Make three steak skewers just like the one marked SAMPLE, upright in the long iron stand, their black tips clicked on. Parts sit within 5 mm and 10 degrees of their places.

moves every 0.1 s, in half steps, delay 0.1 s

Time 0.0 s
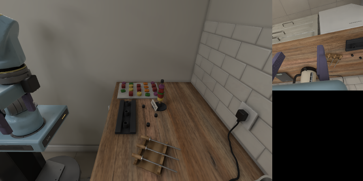C529 R428560327499600501500499600072e367498379

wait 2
R502500502
R507500503499500496500
R511498504499502494500
R513498504499502494500
R517498505499502492500
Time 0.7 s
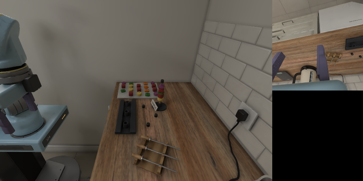C529 R429560327502600500501500600072e367498380

R522496508498504488500
R526494510498504486500
R530494511498504486500
R535494514497506484500e490498500
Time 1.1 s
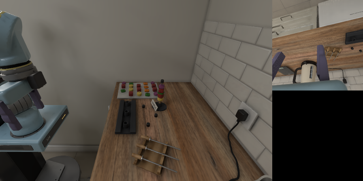C529 R434559329510600499503501600072e366498380

R538490518498508480500e486498501
R540486517498508478500e489498504
R545484522498508478500e491498506
R547482526500510476500
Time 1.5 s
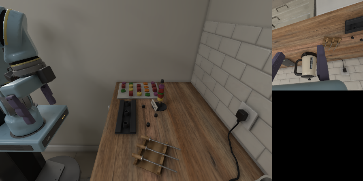C529 R443557333525597495509502600072e364497381

R548478528501510473500
R550474532503510471500
R551470536505512469500
R552466539505514469500
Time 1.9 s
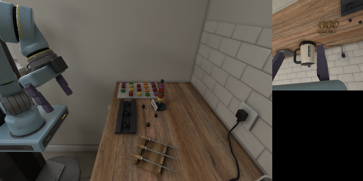C529 R454552339544590494517498598072e362497384

R553464543506516468500
R553460545510516466500
R551456548512516465500
R548454550514516465500
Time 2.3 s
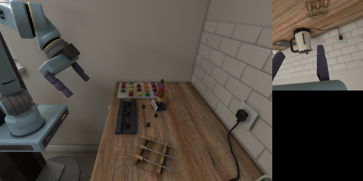C529 R466543349564577492528487595072e359496387

R546452553516516465500
R544450555518516464500
R541450560520516464500e492498522
R537450560524516463500e492500526
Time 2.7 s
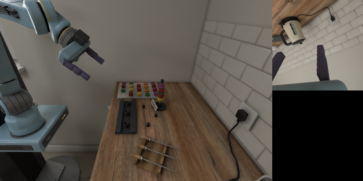C529 R476533360580559492533468589072e357496390

R541440570529520456500e494500532
R549428591537524447500e495500538
R546426599543526444500e495500541
R539434595545524447500e499500541
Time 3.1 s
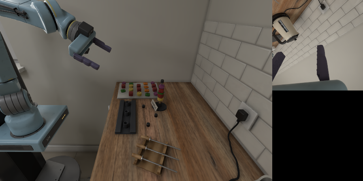C529 R482525369590542490533449580072e356496395

R529450580543520456500e501502530
R518466556540516464500e503502516
R513474540545514470500e506502501
R512480530554512470500e510500486
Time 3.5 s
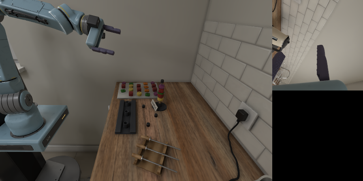C529 R487515385598516485522418553072e357496399

R508488513560516473500e511498470
R505496493565516478500
R500502480566516484500e508500444
R497508472565514488500e507502440
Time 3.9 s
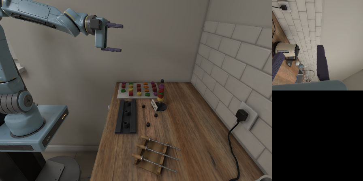C529 R489513386597506478508401508072e359496390

R496512466565516490500e507504436
R493518463564516493500e506508432
R492524465560516497500e506510432
R490526465559516500500e504510434
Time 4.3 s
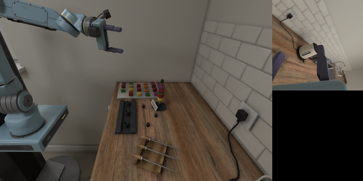C529 R488515380595512471501406465072e360497380

R488528470557514502500e505512436
R487530472553514503500e503516438
R484530477552514505500e504516442
R485530482548514506500e503516447
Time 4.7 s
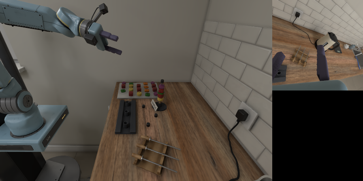C529 R485522372591527468494433426072e361501362

R483528485546512506500e503518449
R483528487542510509500e502518453
R482526489540510509500e500518455
R483524495534510508500e501518459
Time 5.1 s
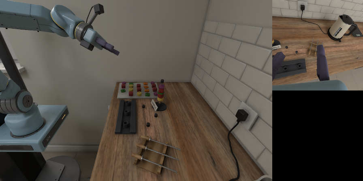C529 R481528369586543472489462408072e361505352

R483522497532508508500e501518463
R483518497530506509500e500516467
R483516497526506508500e499514472
R486514501521504506500e502514475
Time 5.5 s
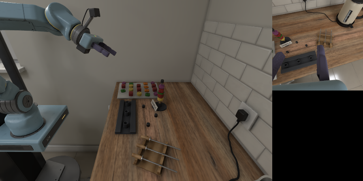C529 R477532368582554479485484402072e361508344

R488512502519504507500e502512477
R490510500516504507500e501510484
R492508499513502506500e499508486
R494506501509502503500e500506490
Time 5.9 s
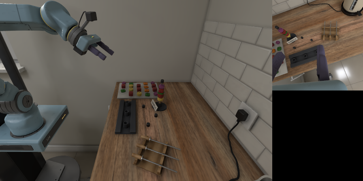C529 R474535369578560484483496402072e361510340

R496504501504502501500
R498502502502500502500
R498500500
hold
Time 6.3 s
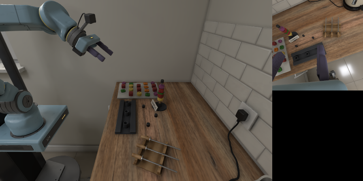C529 R474535369578562486482500402072e361511339

hold
hold
R508510497500500502460
R515522493501502506460
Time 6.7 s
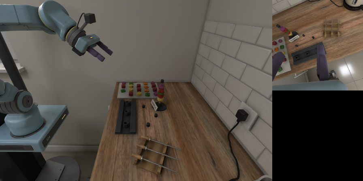C529 R474536369577562486482500402069e361511339

R528540487504504511460
R538558483505506517467
R549572477504506522500e570522492
R555582476505506526500e583532487
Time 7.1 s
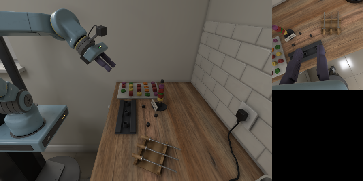C529 R482548365568571485478500402025e372514339

R556586474507508525500e587540488
R557584476507508525500e587546488
R556584474507506525500e586550491
R556584474507506525500e586556493
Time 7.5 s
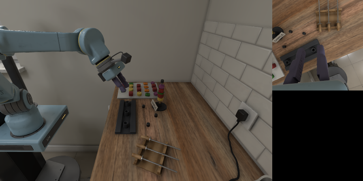C529 R494567359552584486473500404025e391523336

R555584476507508525500e587562497
R555584476507508525500
R554584474508508523500
R554582474508508523500
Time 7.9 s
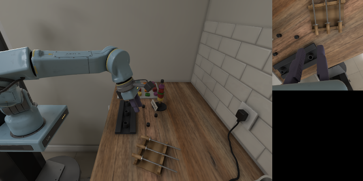C529 R507585353534593488467500406025e410538336

R555582476509506525500
R555580478508506523500
R549574479508506521500
R541562480507506517500
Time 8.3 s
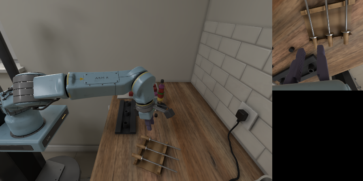C529 R518603348516598494463500407025e428556343

R530544486504504511500e553570535
R519528491503502508500e538552528
R509514494501502504500e519528517
hold
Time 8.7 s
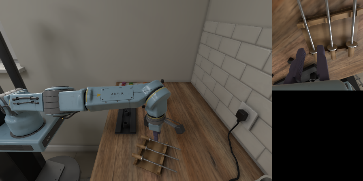C529 R523610346510599496460500408025e437567349

hold
hold
R503508504
R503518506
R506530509500498500500
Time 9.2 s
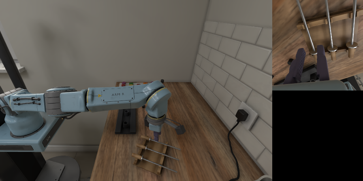C529 R523611346510599496460500408025e437568349

R508536509
R508534509
R503526508
R501520506
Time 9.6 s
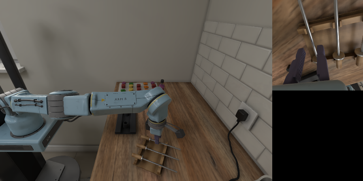C529 R525618348510599496461500408025e438571349

R503516504
R503510504
hold
hold
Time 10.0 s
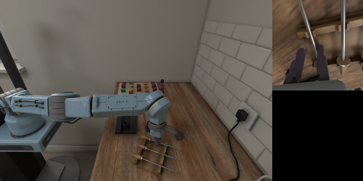C529 R525621349510599496461500408025e438572349

R500500500500500500475
hold
hold
hold
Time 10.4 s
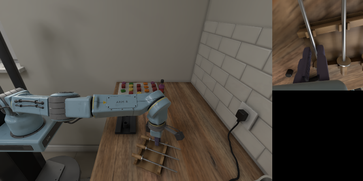C529 R525621349510599496461500408005e438572349

hold
hold
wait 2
R500486500
R500470500
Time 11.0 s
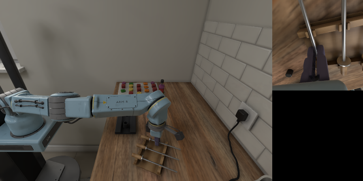C529 R525621349510599496461500408004e438572349

R498454500
R498446500500498498500
R493454505496498491500
R486472511493498483500
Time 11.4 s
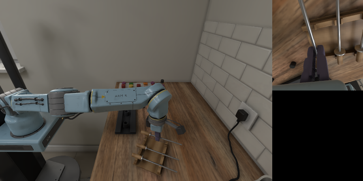C529 R525610350512599496462500408004e436566349

R482484513490496477500
R481488518489494474500
R477490520490494469500
R473490519490494467500e443454455
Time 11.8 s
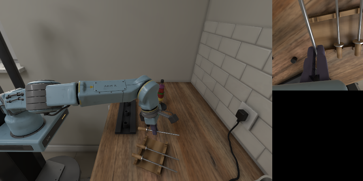C529 R521607353529595488465499406004e424553339

R473490521488494466500e447456467
R474490525488494466500e451456478
R472488525490494465500
R474488523490494465500
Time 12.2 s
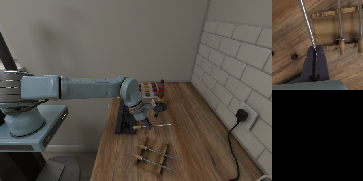C529 R516605357551585483468500405004e416546334

R474488523490494465500e464468492
R472488523490492465500e469480487
R471488521489492463500e474492482
R472488525489494463500e484506479
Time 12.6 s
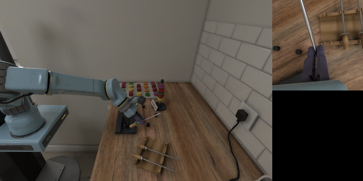C529 R508603363574564480474500404004e406539331

R474486525491494463500
R474486523491494463500
R472486523491494463500
R470486526492494465500
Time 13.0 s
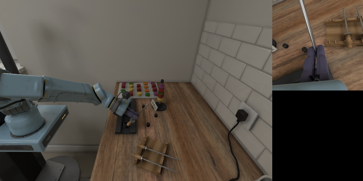C529 R502600369589540480478500402004e405543326

R470484526493494463500e509546472
R470486526493494463500
R470488524493494463500
R468486524493494463500
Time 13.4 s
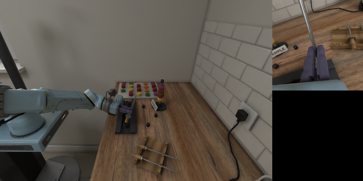C529 R495596374598513484484501401004e407553320

R473488521494496467500
R480492516496498476500
R488496510497498484500
hold
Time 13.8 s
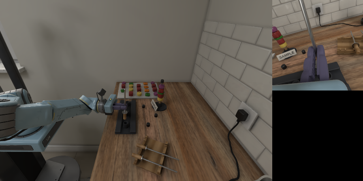C529 R490594379599491487487501401004e410562318

hold
hold
hold
R505506493
R508512486
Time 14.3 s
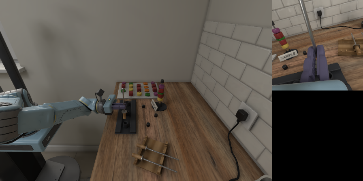C529 R489594379599490487487500401004e410563318

R507516484
R504518489
R503518493
R502518498
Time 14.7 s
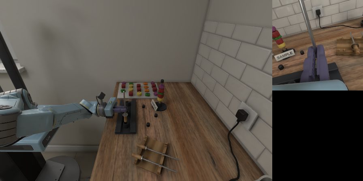C529 R491598376599490487487500401004e410566316

R500520500
R500524500
R500526500
R500520502
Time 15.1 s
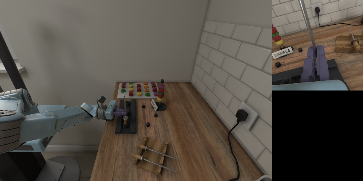C529 R491602376599490487487500401004e411571316

R500512500
R500504500
hold
hold
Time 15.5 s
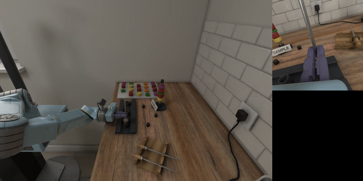C529 R491605376599490487487500401004e412572315

R500500500500500500514
hold
hold
hold
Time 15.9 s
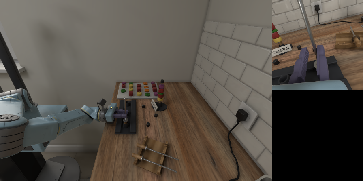C529 R491604376599490487487500401020e412572315

R494498499
R481494497e487520486
R467490500e479524475
R456486506500500502500
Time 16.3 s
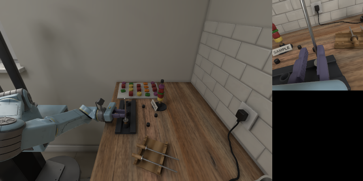C529 R487603376599490487487501401020e409575313

R463488523499498508520
R484494537501496514500
R508502555502494520500
R524508575503494528500
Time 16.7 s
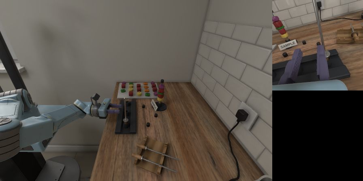C529 R483602384600500490490500400040e411572315

R532510588504492534500e552456566
R533512594502490536500
R531512592502490536500
R529512592502490536500
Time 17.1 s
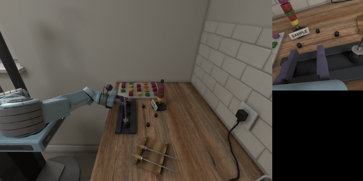C529 R490605403597526497497500400040e423563330

R529512592500490536500e537468571
R529510594500490536500e535476571
R529510594501488538500e533480573
R529510592499488537500e534486575
